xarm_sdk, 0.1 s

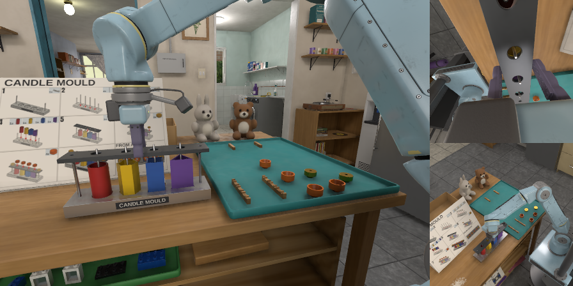R 380 373 119, -1 0 -100, 100 -1 -1, 48. Base. Camera -26 321 232, 94 -23 -25, -24 -97 -1
arm.set_servo_cartesian([380.5, 372.6, 119.2, -179.6, -0.1, 89.4])
arm.set_gripper_position(563)
base.move(0.0, 0.0, 0.0)

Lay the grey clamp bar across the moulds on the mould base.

arm.set_servo_cartesian([380.4, 372.6, 115.3, -179.7, -0.1, 89.4])
arm.set_gripper_position(447)
base.move(0.0, -0.1, 0.0)
